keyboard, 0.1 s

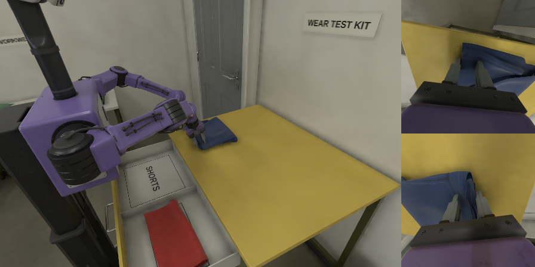R -52 644 930, 21 97 9, -89 23 -40, 37. L -133 645 1114, 16 99 7, 90 -17 40, 36. Base. Camera 1502, -4 53 85, 100 8 0

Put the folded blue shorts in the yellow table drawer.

R> d1 f1 w1 x5 L> d2 w1 x6
